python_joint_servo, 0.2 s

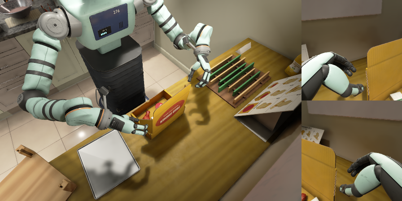R joints 47 52 -18 99 95 -65 51, 593 -167 949, -2 66 -75, 97 18 14, 30, tips 13 18 105, 18 61 105, 4 61 105. L joints 42 26 -4 111 72 -90 70, 572 115 949, 8 -66 -75, -99 3 -13, 30, tips 13 -18 104, 18 -60 105, 3 -61 105. Torso joints 187. Base. Camera 822 -278 1445, -47 33 -82, 60 80 -3
right.servo_j([0.821, 0.907, -0.314, 1.733, 1.651, -1.134, 0.898])
right.gripper.move(0.030)
right.move_thumb(0.013, 0.018, 0.105)
right.move_index(0.018, 0.061, 0.105)
right.move_middle(0.004, 0.061, 0.105)
left.servo_j([0.728, 0.461, -0.068, 1.945, 1.265, -1.572, 1.224])
left.gripper.move(0.030)
left.move_thumb(0.013, -0.018, 0.104)
left.move_index(0.018, -0.060, 0.105)
left.move_middle(0.003, -0.061, 0.105)
torso.move(0.187)
base.move(0.000, 0.000, 0.000)

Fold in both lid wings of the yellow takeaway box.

right.servo_j([0.781, 0.872, -0.300, 1.679, 1.679, -1.116, 0.981])
right.move_thumb(0.012, 0.018, 0.105)
right.move_index(0.017, 0.060, 0.105)
right.move_middle(0.004, 0.060, 0.105)
left.servo_j([0.677, 0.424, -0.037, 1.908, 1.260, -1.528, 1.299])
left.move_index(0.018, -0.061, 0.105)
left.move_middle(0.004, -0.061, 0.105)
